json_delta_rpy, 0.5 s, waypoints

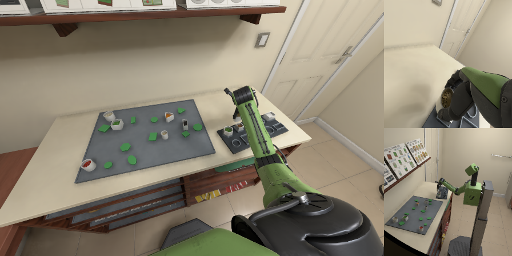R 551 -442 108, 17 4 -98, 26 -97 1, 50, tips 15 13 124, 24 78 125, 6 78 125, -10 43 56. Base. Head -18 48. Camera 124 -25 592, 64 -21 -74, -31 -95 0

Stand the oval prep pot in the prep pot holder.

{"arm": {"position": {"x": 1.0, "y": 1.0, "z": 0.2}, "grip": 0.36, "thumb": {"thumb_x": 2.4, "thumb_y": 21.7, "thumb_z": -3.5}, "index": {"index_x": -1.4, "index_y": -11.1, "index_z": -1.7}, "middle": {"middle_x": 0.1, "middle_y": -11.1, "middle_z": -2.8}, "ring": {"ring_x": 0.0, "ring_y": -0.8, "ring_z": 0.5}}, "base": {"forward": -13.9, "left": 1.1, "turn_left": -9.2}, "head": {"pan": 0.2, "tilt": 0.1}}
